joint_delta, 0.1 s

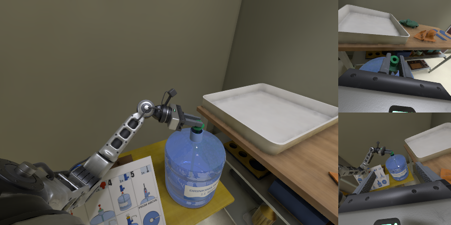R joints -14 68 53 138 -58 62 -7, 322 -217 1153, 52 79 -33, 81 -58 -11, 110. L joints 18 31 0 104 -98 63 -41, 530 199 955, 59 -74 -30, -78 -63 1, 22. Torso joints 372. Base. Head 34 32. Camera 114 51 1266, 70 48 -53, 57 -82 0

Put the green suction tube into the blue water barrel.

L495498499496501497492495 B500500500 E499500
